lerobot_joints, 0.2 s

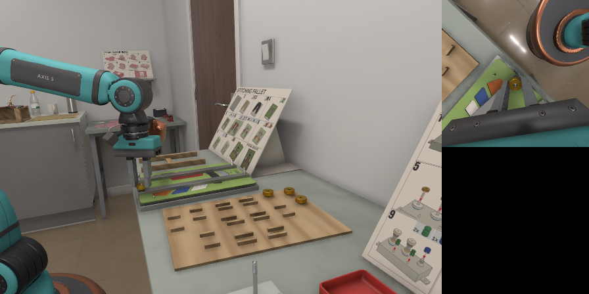R joints 43 -16 121 0 75 -83, 370 -287 54, -1 0 -100, -64 77 0, 26. Camera 112 -980 310, 58 78 -24, 79 -61 -4
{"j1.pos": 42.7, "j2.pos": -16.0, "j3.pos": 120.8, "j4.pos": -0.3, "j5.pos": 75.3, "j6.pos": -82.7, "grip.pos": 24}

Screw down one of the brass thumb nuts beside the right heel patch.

{"j1.pos": 42.6, "j2.pos": -16.1, "j3.pos": 120.9, "j4.pos": -0.3, "j5.pos": 74.9, "j6.pos": -46.1, "grip.pos": 19}
